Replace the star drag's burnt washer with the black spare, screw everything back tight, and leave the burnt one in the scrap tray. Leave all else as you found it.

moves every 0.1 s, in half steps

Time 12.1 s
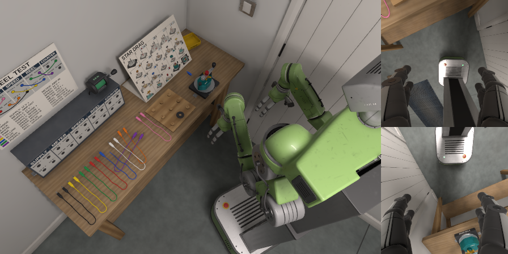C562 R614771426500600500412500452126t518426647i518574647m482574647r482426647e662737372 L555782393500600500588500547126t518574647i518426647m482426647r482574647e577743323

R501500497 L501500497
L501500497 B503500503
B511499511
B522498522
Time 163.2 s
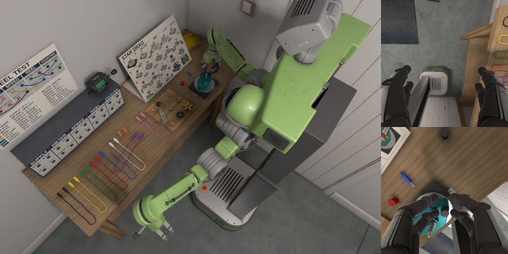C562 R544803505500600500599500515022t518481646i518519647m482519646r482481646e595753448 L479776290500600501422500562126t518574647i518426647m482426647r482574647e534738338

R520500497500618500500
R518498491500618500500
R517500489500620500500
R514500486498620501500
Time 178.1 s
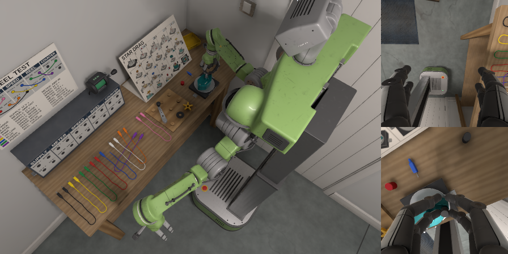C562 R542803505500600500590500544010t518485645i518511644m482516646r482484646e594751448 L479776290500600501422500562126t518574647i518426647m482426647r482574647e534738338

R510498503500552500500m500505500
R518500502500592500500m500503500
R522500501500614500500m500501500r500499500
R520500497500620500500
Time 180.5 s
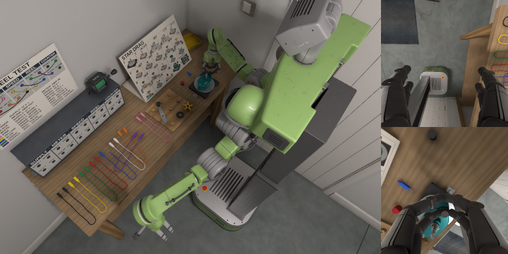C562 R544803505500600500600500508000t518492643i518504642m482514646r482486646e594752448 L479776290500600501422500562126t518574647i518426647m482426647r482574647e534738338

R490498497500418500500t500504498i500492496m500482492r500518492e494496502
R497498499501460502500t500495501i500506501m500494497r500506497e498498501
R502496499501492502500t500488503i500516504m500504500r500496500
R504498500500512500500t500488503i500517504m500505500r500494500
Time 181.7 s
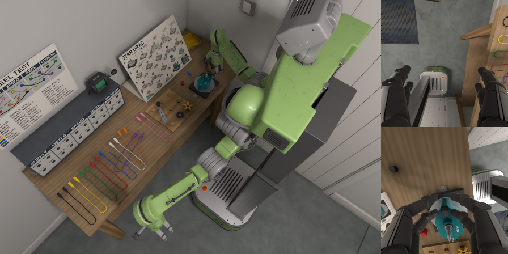C562 R548803503500600501557501418023t518480647i518519646m482520646r482480647e597757446 L479776290500600501422500562126t518574647i518426647m482426647r482574647e534738338

R506500483498620501500t500505500i500496500m500493500r500505500
R505500483498614501500m500491500
R501498487500580500500t500505500i500496500m500496500r500505500
R502498493500540500500t500505500i500496500m500501500r500505500
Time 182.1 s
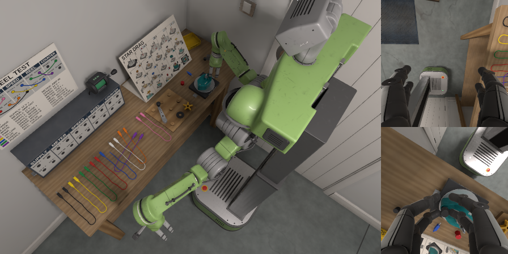C562 R549803500500600501484500401014t518485647i518516646m482516647r482484647e598759444 L479776290500600501422500562126t518574647i518426647m482426647r482574647e534738338

R502500499500510500500i500496500r500501500
R503500503500488500500t500501500i500498500m500496499r500504499
R503500508500448500500t500505497i500492496m500488496r500511495
R502500512500408500500t500510495i500485493m500479492r500519492
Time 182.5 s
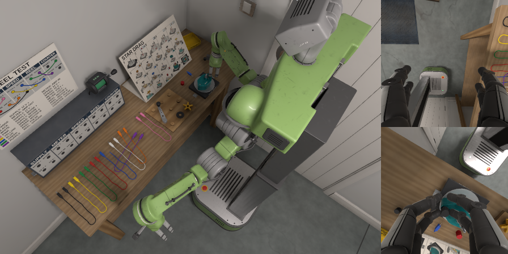C562 R549803501500600501494501400006t518489646i518511646m482516647r482486647e598759444 L479776290500600501422500562126t518574647i518426647m482426647r482574647e534738338

R499500515500386500500t500514493i500480490m500474488r500525488
R495498517500380500500r500524488
R493498515500380500500t500504498i500494497m500483493r500517493
R490498514502382499500t500496501i500504502m500493498r500506498
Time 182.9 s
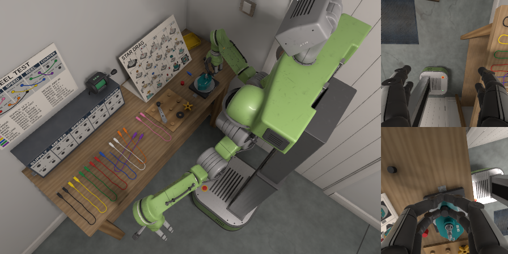C562 R547803504500600500571500430000t518494644i518505643m482514646r482486646e596756447 L479776290500600501422500562126t518574647i518426647m482426647r482574647e534738338

R487498511502382499500t500495501i500507502m500495498r500504498
R485498506501382502500t500496501i500506502m500495498
R485498501501380502500t500503499i500497498m500487495r500513495
R485498499500386500500t500508496i500489495m500482492r500518492
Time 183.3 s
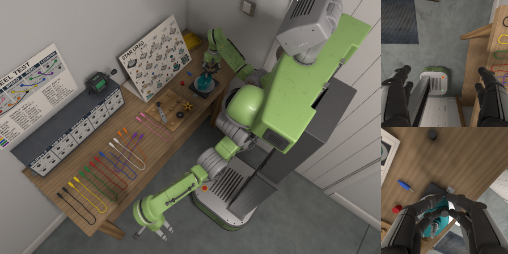C562 R544803505500600500600500509004t518490645i518510644m482515646r482485646e594753448 L479776290500600501422500562126t518574647i518426647m482426647r482574647e534738338

R490500497500420500500t500505498i500492497m500486494r500514494
R497498499501460502500t500494501i500505502m500496498r500503498
R500498500501486502500t500488503i500513504m500504500r500496500
Rt500488503i500513504m500505501r500495501
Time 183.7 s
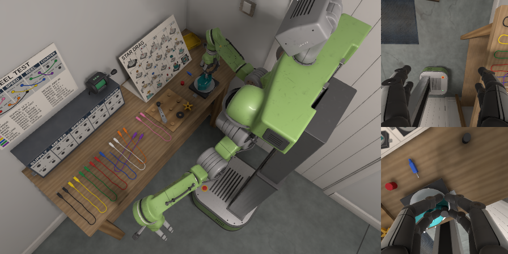C562 R542803505500600500589500545001t518490644i518508643m482515646r482485646e594751448 L479776290500600501422500562126t518574647i518426647m482426647r482574647e534738338

Rm500505501r500495501
Rt500497501r500497501
R504500499m500501500r500499500
R504500499500506500500
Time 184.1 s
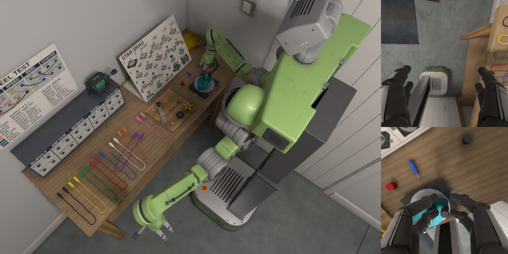C562 R542803505500600500589500546022t518480647i518519647m482520647r482480647e594751449 L479776290500600501422500562126t518574647i518426647m482426647r482574647e534738338

R504500500500516500500
R510498503500552500500
R516498503500592500500
R520498501500614500500
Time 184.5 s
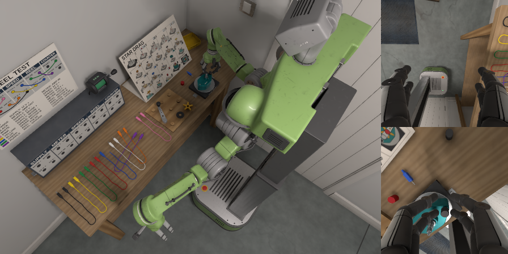C562 R544803505500600500599500511022t518480647i518519647m482519647r482480647e594752448 L479776290500600501422500562126t518574647i518426647m482426647r482574647e534738338

R520500497500618500500
R519500493500618500500
R517500489500618500500
R514500486500618500500
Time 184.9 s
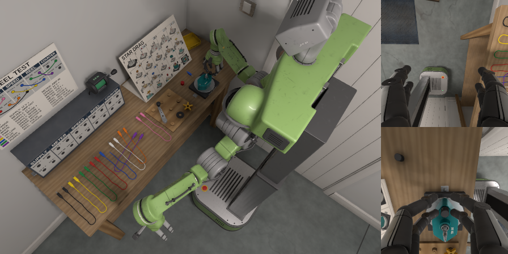C562 R547803504500600500573500432023t518480647i518519647m482519647r482480647e597756447 L479776290500600501422500562126t518574647i518426647m482426647r482574647e534738338

R512500485500620500500t500503500i500497500m500497500r500503500
R506498483498618501500t500505500i500495500m500494500r500505500
R505498483498614501500t500505500i500495500r500505500
R502500489500580500500t500505500i500494500m500494500r500505500
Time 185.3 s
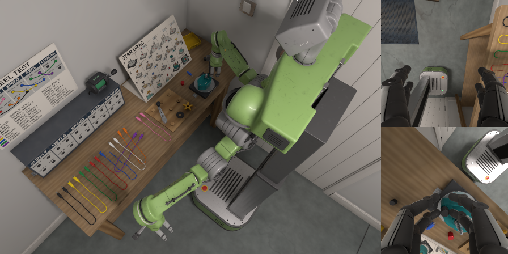C562 R549803501500600500496500400015t518485647i518515647m482516647r482484647e598758444 L479776290500600501422500562126t518574647i518426647m482426647r482574647e534738338

R502500493500540500500t500501499i500498499m500497499r500502499
R504500499500510500500t500505497i500492496m500489495r500509496
R503500501500488500500t500510495i500484492m500481491r500518492
R503500508500448500500t500515493i500479489m500475487r500525488
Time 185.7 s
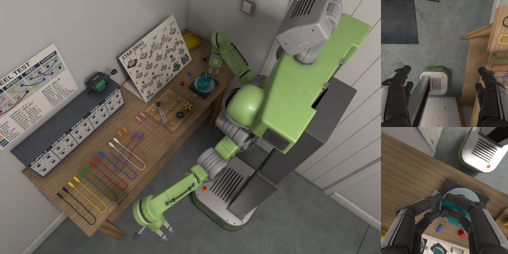C562 R549803500500600501482501402000t518491644i518507643m482514647r482485646e598759444 L479776290500600501422500562126t518574647i518426647m482426647r482574647e534738338

R501498515500408500500t500511495i500484492m500475488
R498498518500386500500t500504499i500494498m500483493r500516493
R495498517500382500500t500496501i500505502m500493498r500506498
R493498515500380500500t500495502i500507503m500495499r500504499
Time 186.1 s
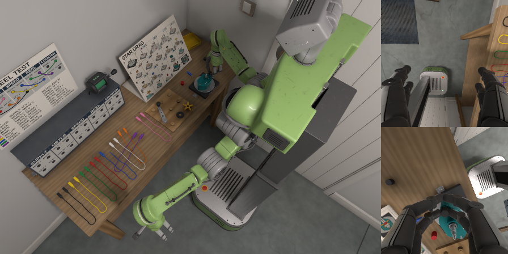C562 R548803503500600500545500411000t518492644i518504643m482514646r482486646e597756446 L479776290500600501422500562126t518574647i518426647m482426647r482574647e534738338

R490498512500380500500m500495498r500504499
R486498509503382501500t500503499i500497499m500487495r500512496
R485500506501382502500t500511495i500485492m500478489r500521490
R485500501500382500500t500513494i500482490m500474487r500524488
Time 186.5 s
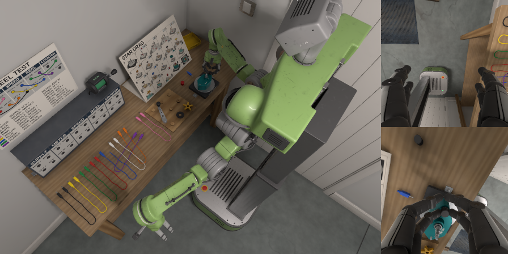C562 R545803505500600500599500487000t518492644i518505643m482515647r482486646e595753448 L479776290500600501422500562126t518574647i518426647m482426647r482574647e534738338

R485498499500386500500m500475488
R490498497501420502500t500504498i500493497m500481492r500518492
R497498499501460502500t500494501i500506502m500494497r500505498
R502498499501490502500t500487503i500515504m500504500r500496500
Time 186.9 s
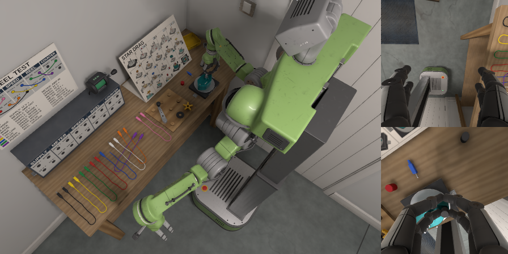C562 R542803505500600500590500544000t518492644i518505642m482514646r482486646e594751449 L479776290500600501422500562126t518574647i518426647m482426647r482574647e534738338

R504498500500510500500t500487503i500516505m500506501r500494501
R507498502500540500500t500492502i500512503m500505500
R512500504500566500500
R516500503500580500500m500501500r500499500
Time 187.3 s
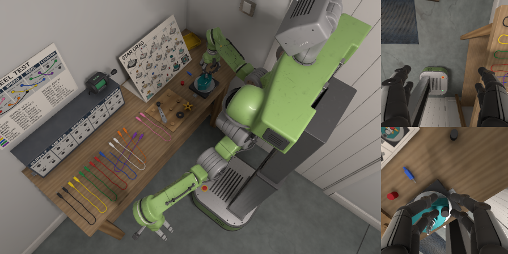C562 R543803505500600500598500520024t518480646i518520647m482520646r482480647e594752448 L479776290500600501422500562126t518574647i518426647m482426647r482574647e534738338

R517498500500584500500t500501500i500498500m500498500r500503500
R516500496500584500500t500504500i500496500m500496500r500506500
R513500495500580500500t500505500i500495500m500495500
R509500497500558500500t500504500i500495500m500495500r500506500
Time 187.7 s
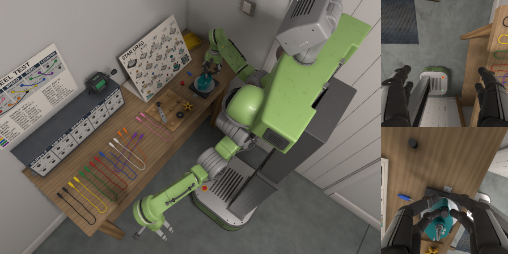C562 R546803505500600500592500461018t518483646i518517647m482517646r482484647e596754447 L479776290500600501422500562126t518574647i518426647m482426647r482574647e534738338

R506500498500532500500t500504500i500495500m500495500r500501499
R504500499500508500500t500504500i500495500m500501500r500500499
R500500500500488500500t500501500i500497499m500496499r500505498
R497498503500458500500t500505497i500491496m500489495r500514495
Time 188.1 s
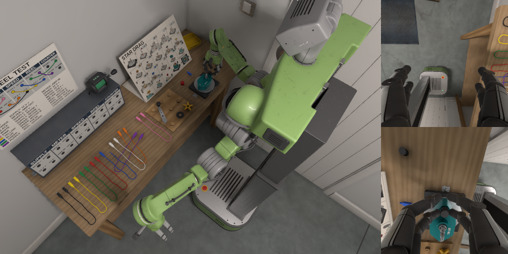C562 R547803505500600500588500452008t518487646i518512647m482516647r482484647e596754447 L479776290500600501422500562126t518574647i518426647m482426647r482574647e534738338

R491498505500430500500t500510495i500484492m500480491r500522491
R490498502500414500500t500514493i500480489m500475488r500526487
R489498500500412500500t500510495i500486492
R489498498500412500500t500504498i500495497m500483493r500518492
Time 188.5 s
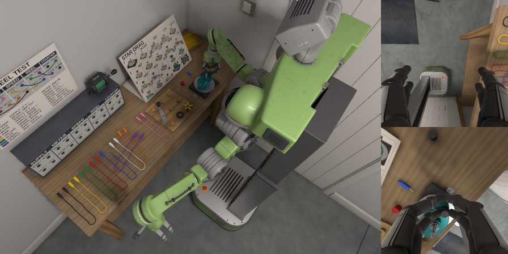C562 R544803505500600500600500506000t518493643i518503642m482514646r482487646e594752448 L479776290500600501422500562126t518574647i518426647m482426647r482574647e534738338

R490498497501416502500t500496502i500505502m500494498r500508498
R495496498501444502500t500494502i500507503m500496499r500506499
R499494498500478500500r500506498
R502494499500496500500t500502498i500497498m500487495r500514494
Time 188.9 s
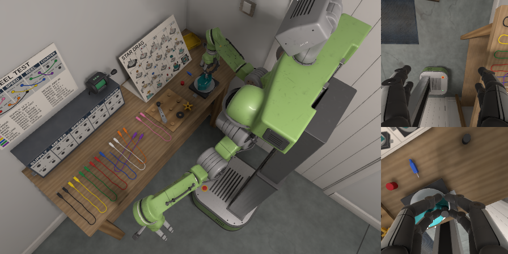C562 R542802505500600500589500546005t518487645i518509645m482515647r482486647e594751448 L479776290500600501422500562126t518574647i518426647m482426647r482574647e534738338

Rt500511495i500486493m500478490r500523489
Rt500514494i500482491m500475488r500526487
Rt500510496
Rt500503499i500495498m500483493r500517493
